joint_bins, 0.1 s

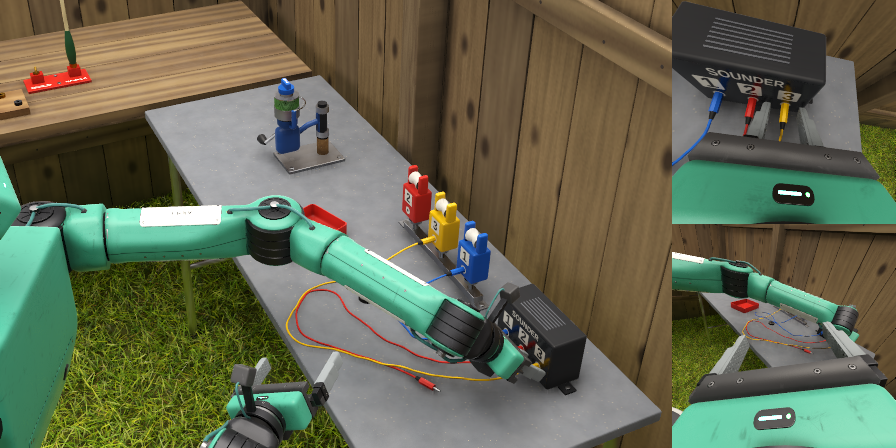R joints 37 15 -12 124 -103 70 -37, 537 -38 210, 31 95 -7, 89 -26 37, 110. L joints 91 10 -96 49 -132 69 77, 910 154 42, 66 33 -67, 46 -89 1, 40. Torso joints 398. Base. Camera 633 -1029 1153, -3 82 -57, 100 4 0

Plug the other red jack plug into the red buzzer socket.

128 128 128 128 128 128 128 255 130 131 128 137 128 133 131 92 128 128 128 128
